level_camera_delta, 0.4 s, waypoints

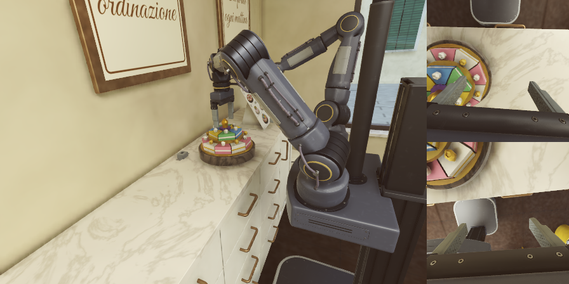R 282 344 1096, 0 100 0, 49 0 87, 110. L 20 276 889, 0 100 -1, -53 -1 -85, 110. Base. Camera 516, -3 38 92, 100 8 0

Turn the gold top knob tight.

R500500500 L499499495499500500500 B500500500
